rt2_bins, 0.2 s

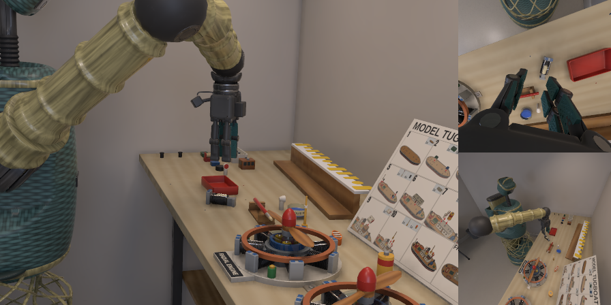R 561 -74 149, 0 0 -100, 49 87 0, 39. Camera 287 -1454 457, 20 96 -21, 98 -20 4

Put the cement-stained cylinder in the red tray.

0 124 149 98 128 127 136 166
